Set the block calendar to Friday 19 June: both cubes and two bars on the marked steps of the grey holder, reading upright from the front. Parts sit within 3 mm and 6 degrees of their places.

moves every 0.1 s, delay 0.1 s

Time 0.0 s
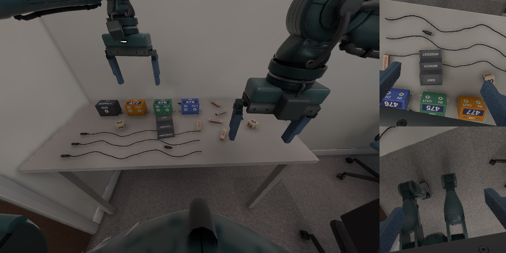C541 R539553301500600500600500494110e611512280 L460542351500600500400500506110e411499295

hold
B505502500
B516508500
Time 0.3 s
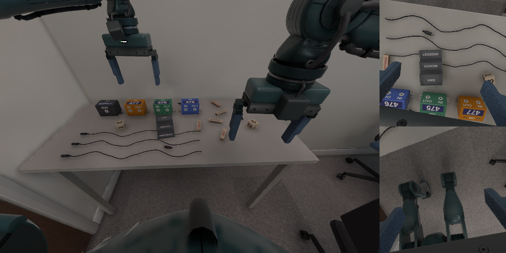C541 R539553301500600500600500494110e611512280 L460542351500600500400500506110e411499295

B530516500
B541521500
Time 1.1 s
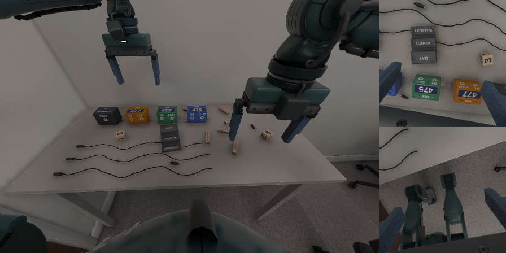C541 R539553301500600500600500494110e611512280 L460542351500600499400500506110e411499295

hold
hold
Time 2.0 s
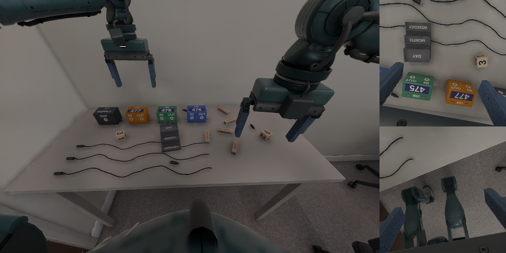C541 R546555306498600503599502485110e616516277 L455546354497600498400497494099e411501296

R539517525507534507460 L480526512500468511500
R535516523507534508467e520516470 L482526511501468511500e512503508
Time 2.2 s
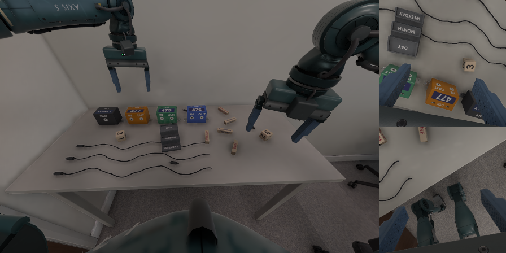C541 R555559311495600508593508464096e622520270 L450552356491599496405490471081e412502298

R533516521507535509500 L483526510502468511500
R531516519507535510500 L484525509504468512500
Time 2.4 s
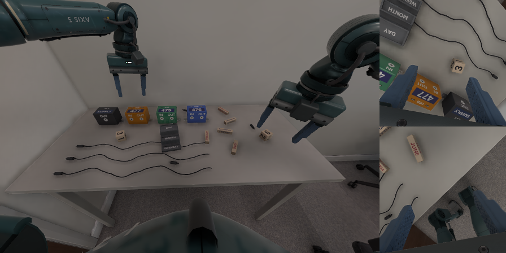C541 R562562316492599515581515443078e627524264 L447557359484598493415483451064e414503300

R530517519506534512500 L484527509505468513500
R529516519505533513500 L484527509506469513500
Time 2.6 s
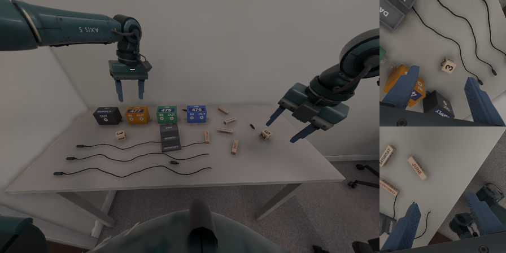C541 R569566321489597522563524426063e630528259 L443563360477597490430477432063e417504302

R528516519505534514500 L484528509506469513500e509518512
R526517518504533515500 L484528508507469513500e509521513
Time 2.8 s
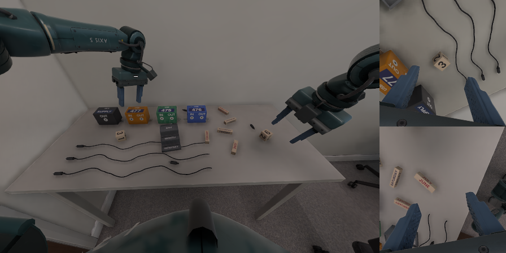C541 R575569325486595528541531414063e632531253 L440568362471595488450474417063e419507304

R525517518504533516500 L483530507509469514500e507524513
R525518518503532517500 L483532507510471515500e508523511
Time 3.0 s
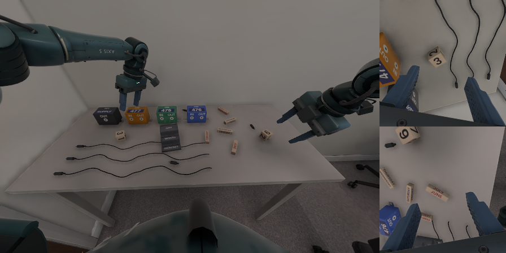C541 R581573329483592535515537408063e634534249 L436574364465592485472475407063e421511307

R525518518503532519500 L482536506511471515500e507527511
R524520518502530520500 L481540505511472514500e506530510
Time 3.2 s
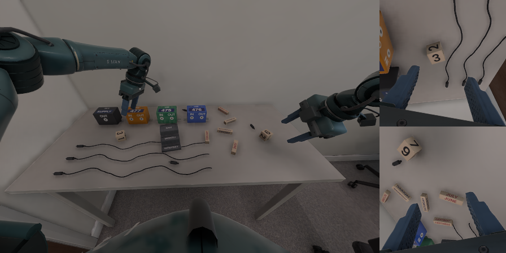C541 R586576333481589541489539409063e635536245 L433581365458589483495479402063e423516309

R523521518502530521500 L480543503511474514500e505531508
R522522520501529522500 L481541501509481511500e501531507
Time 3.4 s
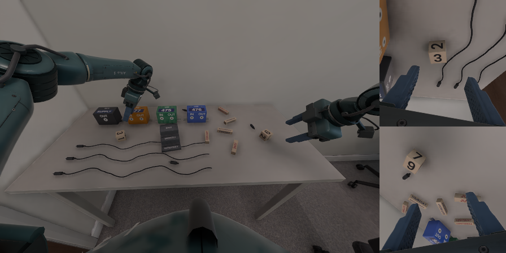C541 R591580336477585547464537415063e635538242 L429589366453586481517487402063e424522311

R521524520501529522500 L484536499506488507500e497526503
R519528522500528523500 L489525499503494503500
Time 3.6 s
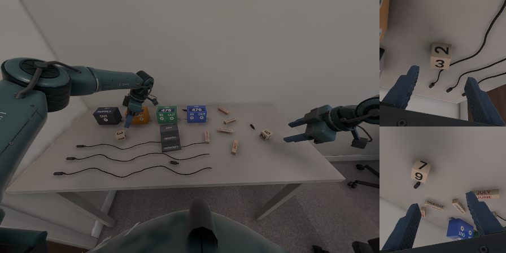C541 R595585341475581553441530425063e635539240 L425598367448583479533496406063e425529313

R517531523500526523500 L494514499502498501500
R512533523500520519500
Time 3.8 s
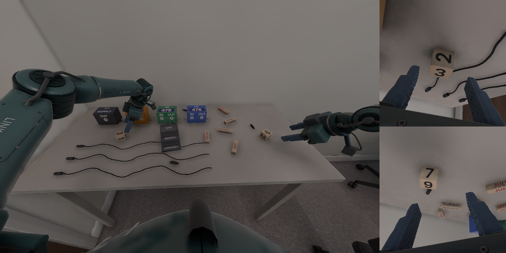C541 R600590345473577558423518439063e636540241 L422604366447582478538499407063e425533313

R506532520500513513500
R501523514500507507500
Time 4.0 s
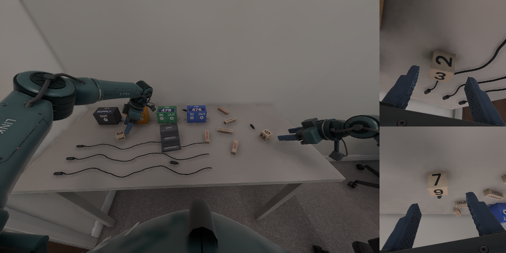C541 R603597350471573562412506452063e635542243 L422605366447582478538500407063e424533313

R499514508
L500500500
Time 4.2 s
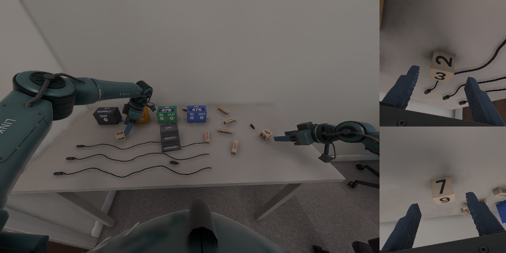C541 R603603353470571564410500457063e634543247 L422605366447582479538500407063e424533313

hold
R500500500
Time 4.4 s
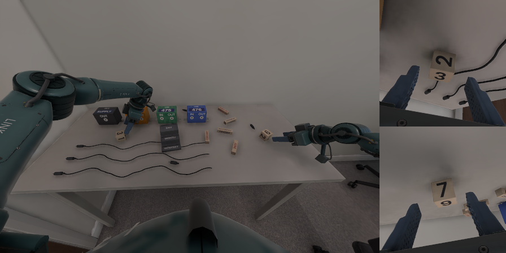C541 R603604354470571564409500458063e634543248 L422605366447582479538500407063e424533313

hold
R499500501
R497502505
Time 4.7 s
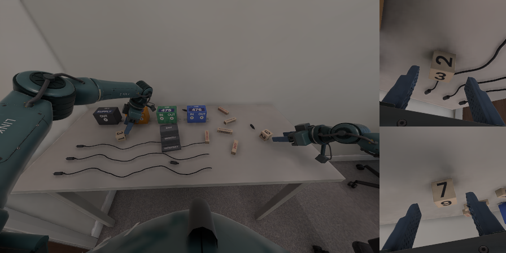C541 R603604354470571564409500458063e634543248 L422605366447582479538500407063e424533313

R495505510
R493509514
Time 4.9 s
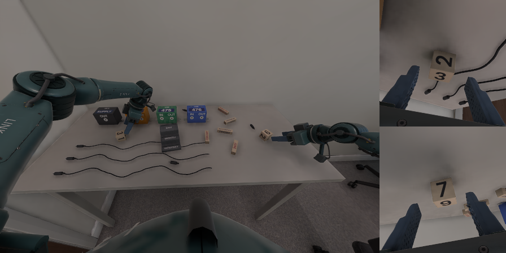C541 R602605356470571564410500457063e634543249 L422605366447582479538500407063e424533313

R492512517e494501521
R492515517
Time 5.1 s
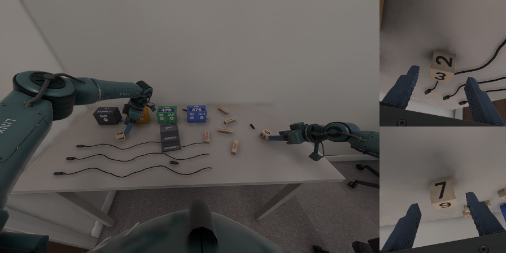C541 R600607359470571564410500457063e633544252 L422605366447582479538500407063e424533313

R493515517
R494516514
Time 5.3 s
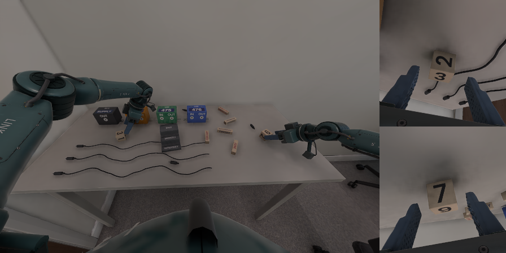C541 R599610362470571564410500457063e632544257 L422605366447582479538500407063e424533313

R495512512
R497508508
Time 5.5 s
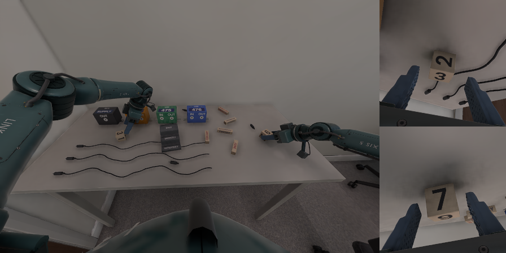C541 R597613365470571564410500457063e630545261 L422605366447582479538500407063e424533313

R498504504
R499502501
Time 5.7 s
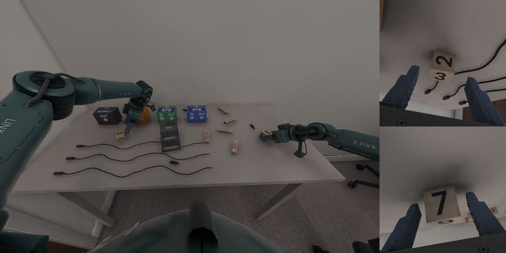C541 R597614367470571564409500457063e629546263 L422605366447582479538500407063e424533313

hold
R500500500
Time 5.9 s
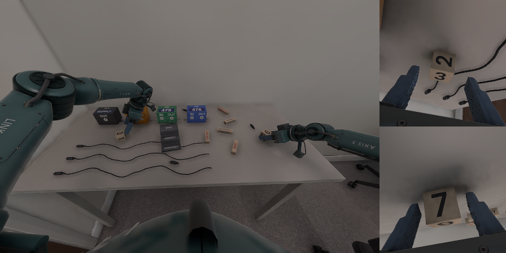C541 R596615367470571564409500458063e629547263 L422605366447582479538500407063e424533313

R500500500500500500463
hold
hold
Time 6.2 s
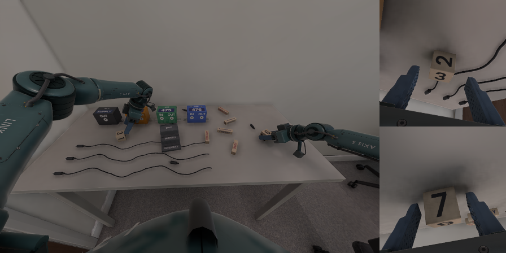C541 R597615367470571564409500457061e629547263 L422605366447582479538500407063e424533313

R500501500
hold
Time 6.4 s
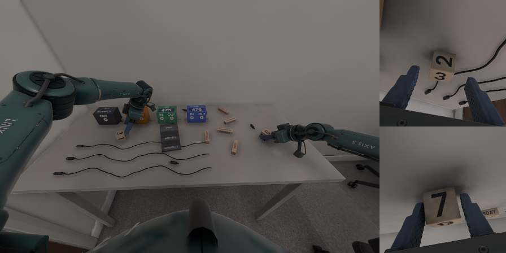C541 R597615367470571564409500458043e629547263 L422605366447582479538500407063e424533313

hold
hold
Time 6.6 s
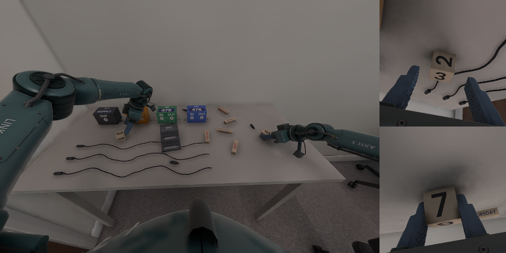C541 R597615367470571564409500458038e629547264 L422605366447582479538500407063e424533313

hold
R499494500
R497485501501499499500
R486471502503494494500
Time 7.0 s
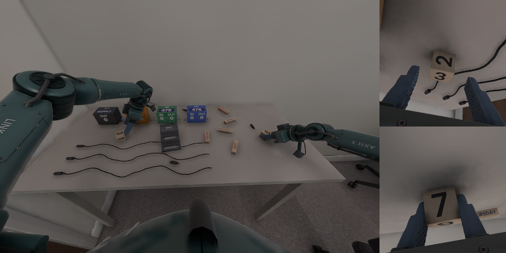C541 R596614367470571564410500457038e629546263 L422605366447582479538500407063e424533313

R473462502506487487500
R460462502508481481500
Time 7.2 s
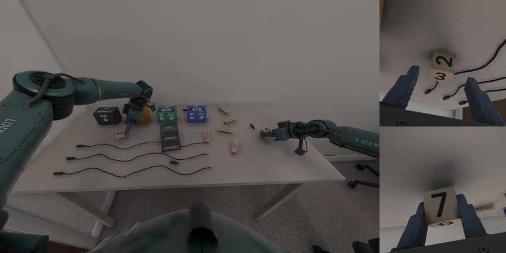C541 R594609367470571564411504454038e629544263 L422605366447582479538500407063e424533313

R451469502509477477500e493483514
R447477502509476476500e489485521
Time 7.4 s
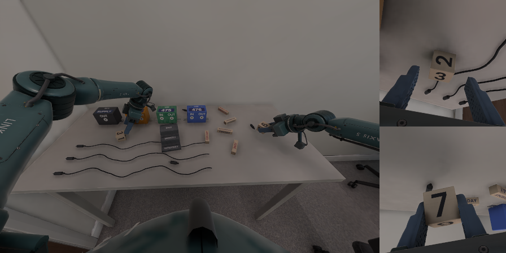C541 R586601367472571564419518444038e629541264 L422605366447582479538500407063e424533313

R448482502509475476500e486485524
R448486502509475476500e483485526
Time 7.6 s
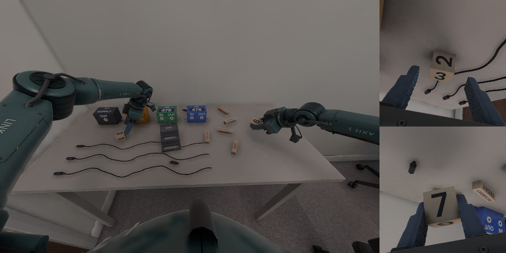C541 R575596368473572564435536433038e627538268 L422605366447582479538500407063e424533313

R448487502509475475500
R448489502508475475500
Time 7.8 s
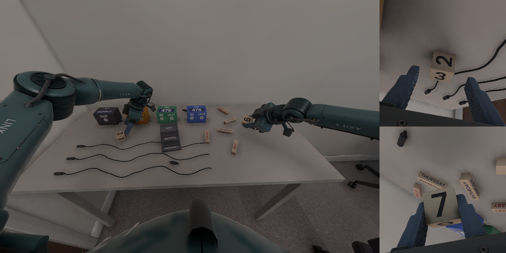C541 R564593368474572564455550426038e623535274 L422605366447582479538500407063e424534313

R447490503508474475500
R449493503508475476500
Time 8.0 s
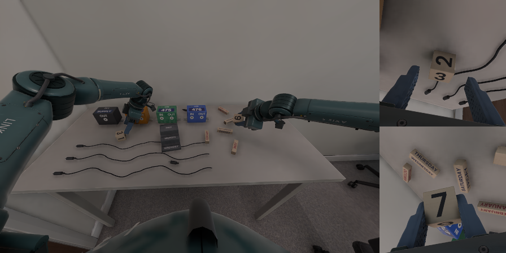C541 R553590368476573564479561423038e618532280 L422605366447582479538500407063e424533313

R449494502508475476500e464483530
R449496502508475476500e459481529
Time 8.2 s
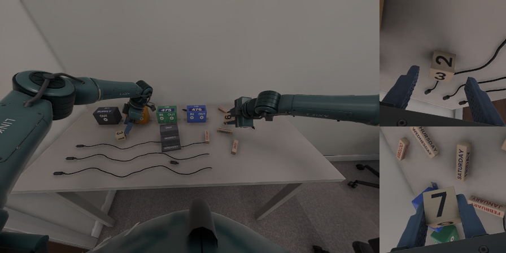C541 R543589369478573564505567426038e612529287 L422605366447582479538500407063e424533313

R448496502507474475500
R448498502506474475500
